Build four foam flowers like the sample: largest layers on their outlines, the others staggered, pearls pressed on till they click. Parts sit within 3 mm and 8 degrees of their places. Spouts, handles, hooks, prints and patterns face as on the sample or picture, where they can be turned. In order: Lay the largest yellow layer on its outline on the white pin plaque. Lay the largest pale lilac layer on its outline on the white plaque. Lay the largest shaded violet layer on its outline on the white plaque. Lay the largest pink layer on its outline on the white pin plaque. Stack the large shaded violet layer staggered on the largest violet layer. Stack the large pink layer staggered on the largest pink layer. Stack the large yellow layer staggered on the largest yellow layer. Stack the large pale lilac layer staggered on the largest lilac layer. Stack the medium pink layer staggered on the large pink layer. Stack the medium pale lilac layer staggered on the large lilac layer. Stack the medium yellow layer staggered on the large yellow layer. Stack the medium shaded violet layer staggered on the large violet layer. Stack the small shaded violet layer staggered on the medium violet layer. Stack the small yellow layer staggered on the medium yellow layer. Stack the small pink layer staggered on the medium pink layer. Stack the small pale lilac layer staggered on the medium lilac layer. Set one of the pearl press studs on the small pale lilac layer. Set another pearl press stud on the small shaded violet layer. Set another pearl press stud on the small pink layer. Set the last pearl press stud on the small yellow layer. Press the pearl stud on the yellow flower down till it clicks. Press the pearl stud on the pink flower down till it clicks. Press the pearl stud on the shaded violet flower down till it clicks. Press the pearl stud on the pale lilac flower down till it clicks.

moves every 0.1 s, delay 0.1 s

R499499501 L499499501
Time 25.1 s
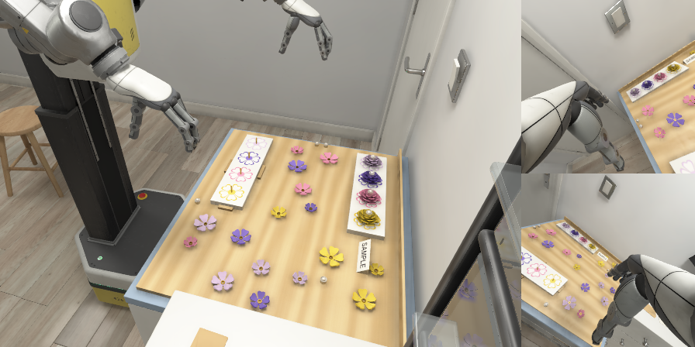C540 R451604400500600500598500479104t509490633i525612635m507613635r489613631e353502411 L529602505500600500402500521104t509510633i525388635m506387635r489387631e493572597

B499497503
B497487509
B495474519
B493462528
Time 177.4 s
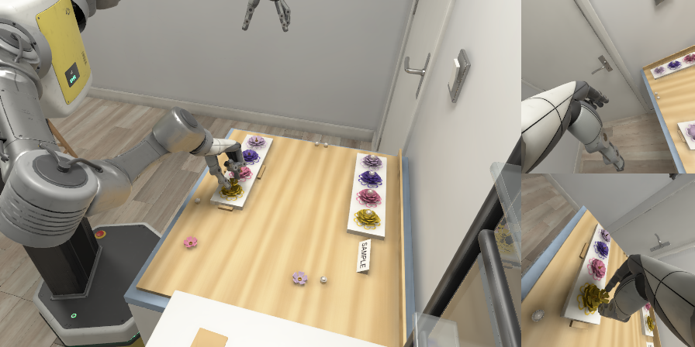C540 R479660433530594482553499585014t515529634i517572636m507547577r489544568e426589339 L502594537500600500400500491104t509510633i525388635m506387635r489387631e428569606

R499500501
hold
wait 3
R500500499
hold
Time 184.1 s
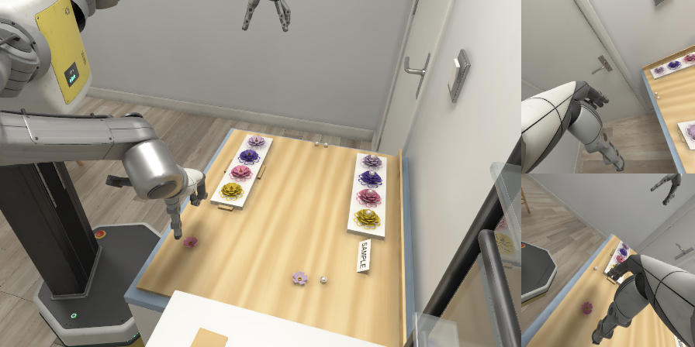C540 R458648392500600500525500597104t509490633i525612635m507612635r489543571e391552327 L502594536500600500400500491104t509510633i525388635m506387635r489387631e428569606

hold
hold
R498499502
hold
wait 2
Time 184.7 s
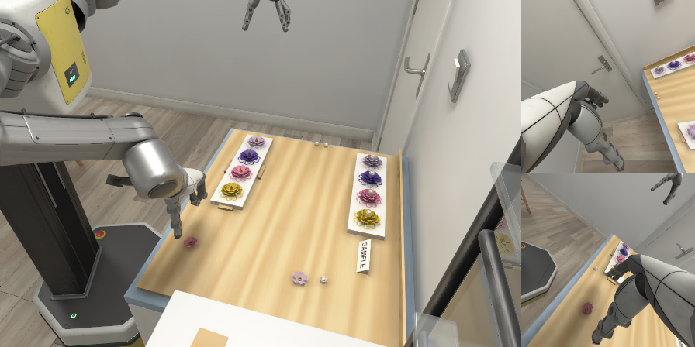C540 R458648392500600500525500597104t509490633i525612635m507612635r489543571e391552327 L502594536500600500400500491104t509510633i525388635m506387635r489387631e428569606

R499502500t501505501i500497501m500497500
R499505500t501509501i500494501m500493500
R499507501t502511500i500491500m500490500
R499506501t502510500i500491499m500490500
R499506501t501509500i500491499m500490500
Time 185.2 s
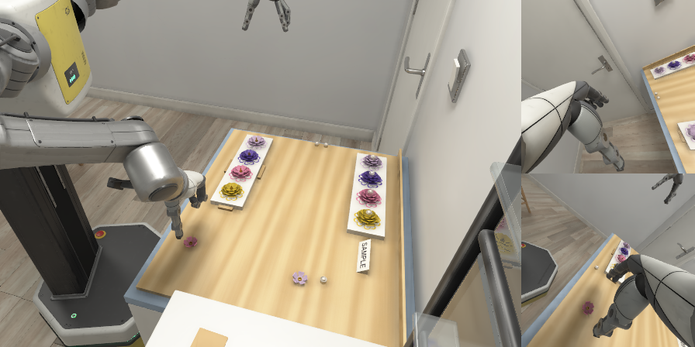C540 R458650392500600500525500597089t510499634i525605636m507605635r489543571e392553327 L502594536500600500400500491104t509510633i525388635m506387635r489387631e428569606

R499506500t501509500i500491500m500490500
R498507501t502510500i500490500m500489500
R498507501t502510500i500490500m500489500
R499508501t502510500i500490500m500489500
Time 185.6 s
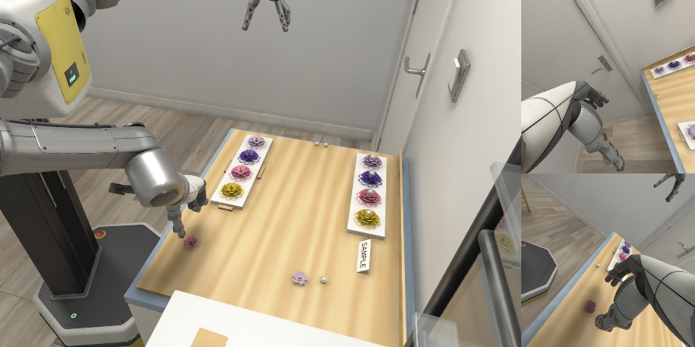C540 R458653392500600500525500597065t512511634i525592635m507592635r489543571e393555327 L502594536500600500400500491104t509510633i525388635m506387635r489387631e428569606

R499510500t500503500i500495500m500495500
R499510500t500502500i500495500m500495500
R499510500t500502500i501496500
R499510501t500501500i500499500m500498500r500500499
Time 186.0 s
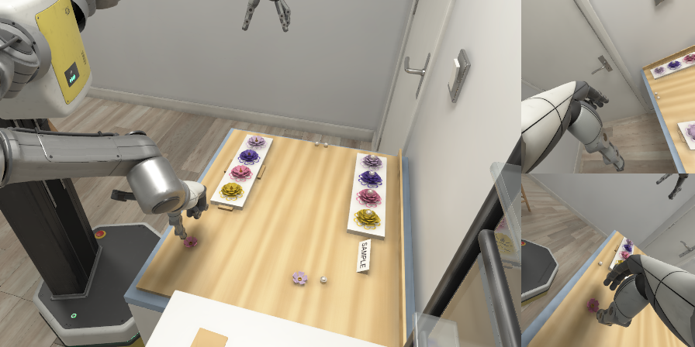C540 R458658392500600500525500597047t513519634i525583635m507582635r489543571e395557326 L502594536500600500400500491104t509510633i525388635m506387635r489387631e428569606

R499510501i500499500r500500501
R499508501t500501500m500499500r500500501
R499507501t500502500i500498500r500500499
R499506501t500501500i500499500m500500499r500500499
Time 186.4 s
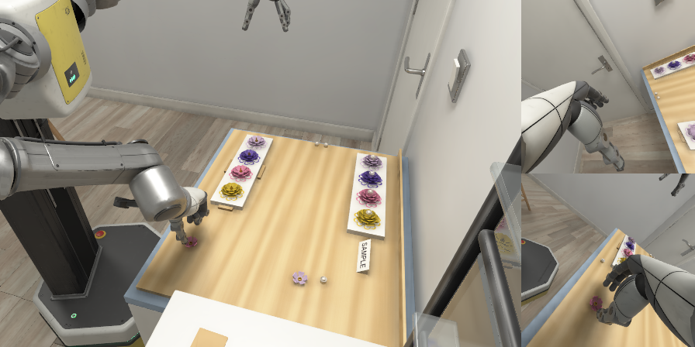C540 R458662392500600500525500597043t514520634i525580635m507579635r489543572e396560326 L502594536500600500400500491104t509510633i525388635m506387635r489387631e428569606

R499505501t500501500m500501500
R499504500r500500501
R499504500
R499504500
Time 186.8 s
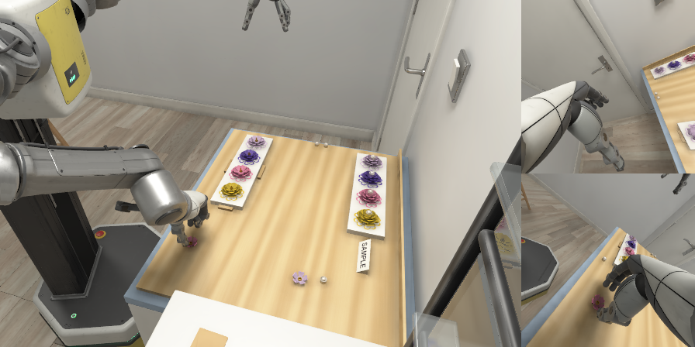C540 R458665392500600500525500597042t514522634i525579635m507580635r489543571e397562326 L502594536500600500400500491104t509510633i525388635m506387635r489387631e428569606

R499504501
R499502501
hold
hold
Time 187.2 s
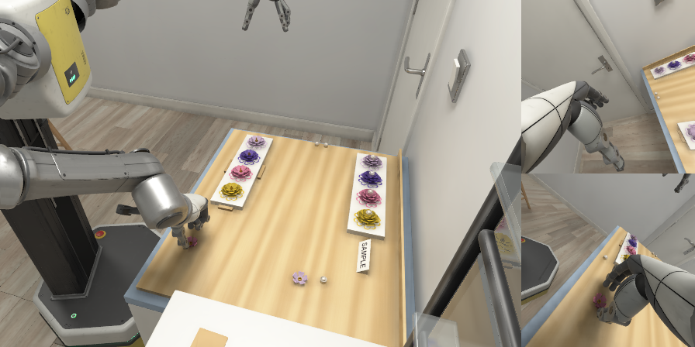C540 R458666392500600500525500597042t514522634i525579635m507580635r489544572e398563326 L502594536500600500400500491104t509510633i525388635m506387635r489387631e428569606

R498503501
R498507501500501500500
R498510501
R499510501t500502500i500498500m500498500
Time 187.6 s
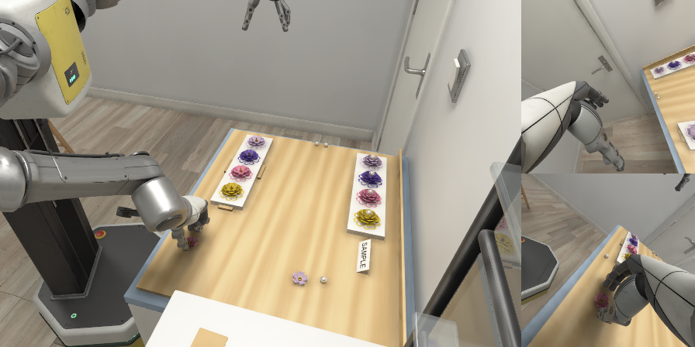C540 R457669392500600500525500597042t514522634i525579635m507580635r489544572e398564326 L502594536500600500400500491104t509510633i525388635m506387635r489387631e428569606

R499507501t501505500i500495500m500495500
R499503500t501505500m500495500
R499501500t501505500i500495500m500495500
R499501500t501504500i500495500m500495500
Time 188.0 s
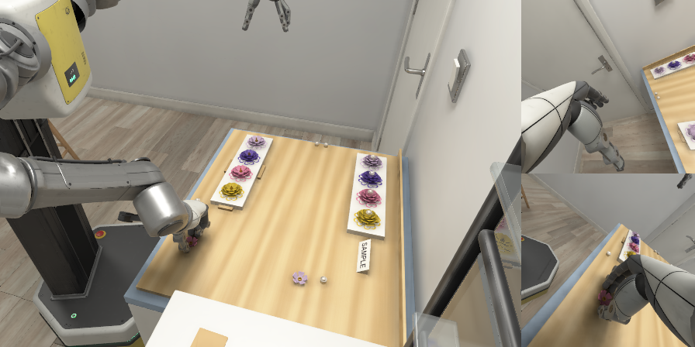C540 R457671392500600500526500597032t515526634i525574635m507574635r489544572e399566326 L502594536500600500400500491104t509510633i525388635m506387635r489387631e428569606

Rt501504500i500495500m500495500
Rt501505500i500495500m500495500
Rt500502500i500499500m500499500
Rt500503499m500499499r500500499
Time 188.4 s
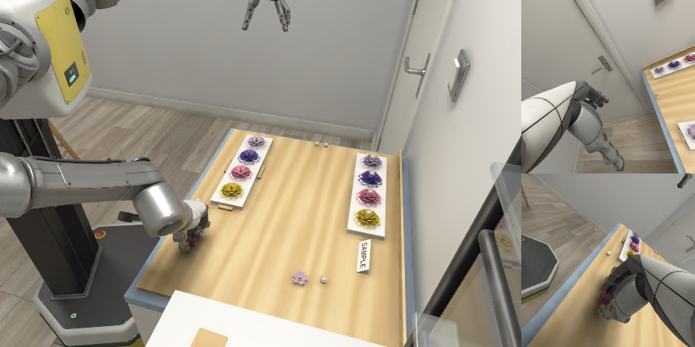C540 R457671392500600500525500597028t515526635i526570636m507571636r489544572e399566326 L502594537500600500400500491104t509510633i525388635m506387635r489387631e428569606

R499500501r500500498
R499492501
R500483503501501500500
R504473510500503500500
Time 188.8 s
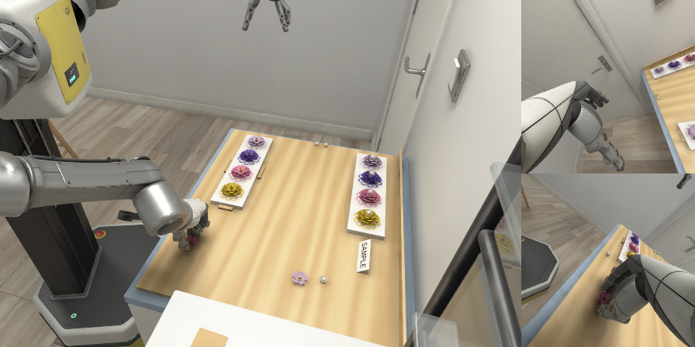C540 R458668392500600500526500597028t515527634i526571636m507572635r489544570e398564326 L502594536500600500400500491104t509510633i525388635m506387635r489387631e428569606

R507471520500505500500
R511476529500505499500
R514485536500505500500
R517492541500506500500
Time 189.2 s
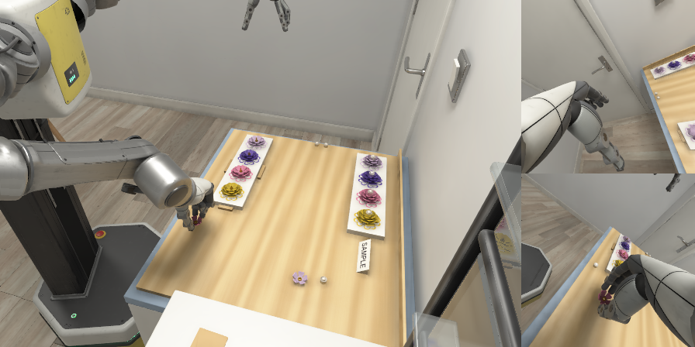C540 R461660401500600500532500595028t515527634i526571636m507572635r489543570e399562327 L502594537500600500400500491104t509510633i525388635m506387635r489387631e428569606

R519497543500507500500
R520499546501507499500
R520499549501507499500
R520499551501508499500
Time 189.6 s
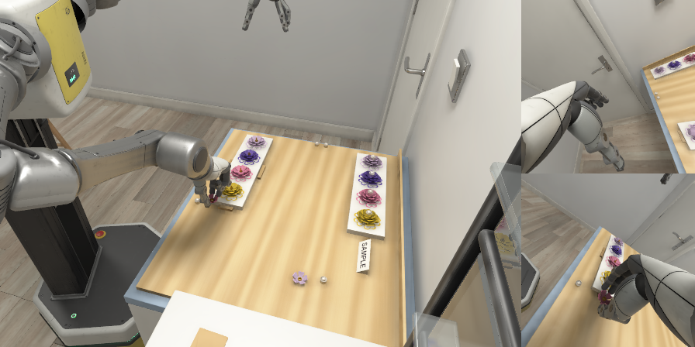C540 R471659421499600500541500591028t515527634i526571636m507572635r489543570e413577331 L502594536500600500400500491104t509510633i525388635m506387635r489387631e428569606

R521499551500508499500
R521500548500507499500
R519499544500506499500
R517500541500506499500
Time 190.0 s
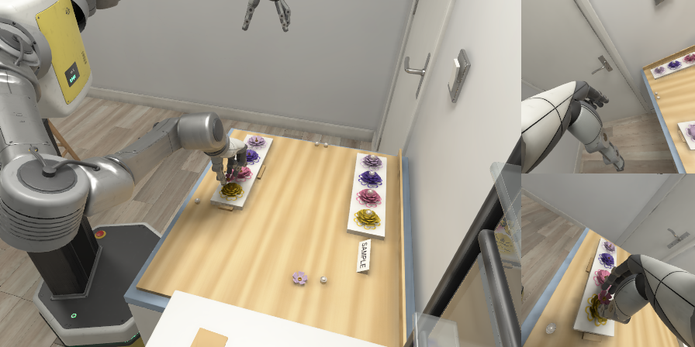C540 R479658440500600500550500586028t515527634i526571636m507572635r489543570e427592341 L502594537500600500400500491104t509510633i525388635m506387635r489387631e428569606

R514501537500506499500
R511502528
R507503518501503499500e513510516
R503503508e506505508
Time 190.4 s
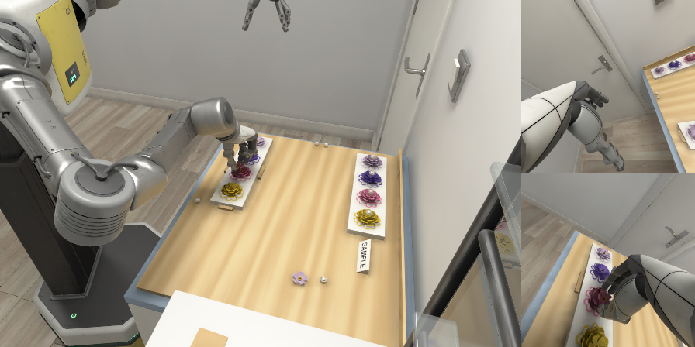C540 R485659452500600500556500583028t515528634i526571636m507572635r489543570e436600350 L502594537500600500400500491104t509510633i525388635m506387635r489387631e428568606

hold
R498500499500500500500
hold
hold
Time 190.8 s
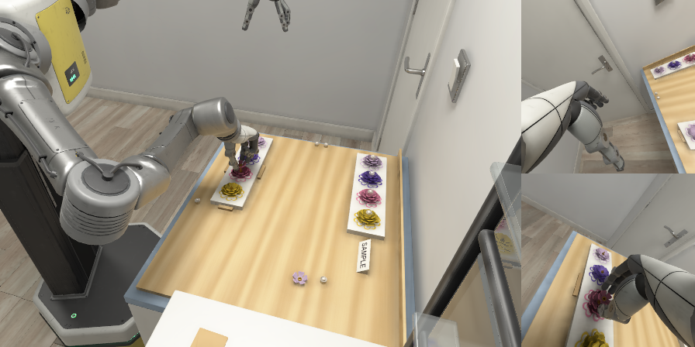C540 R485660453500600500556500583028t515528634i526571636m507572635r489543570e436601351 L502594537500600500400500491104t509510633i525388635m506387635r489387631e428568606

hold
hold
Rr500500499
hold
R499500499
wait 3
R499500500500499500500
R499502500
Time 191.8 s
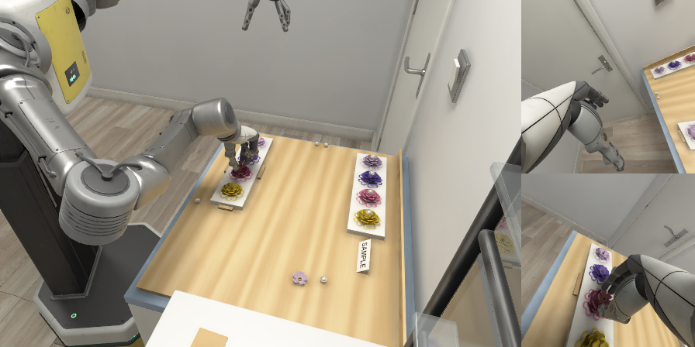C540 R485660453500600500556500583028t515528634i526571636m507572635r489543569e436601351 L502594537500600500400500491104t509510633i525388635m506387635r489387631e428568606

R499505500500499500500
R499507500t500501500
R499505500m500499500
Rt500499500i500501500m500501500
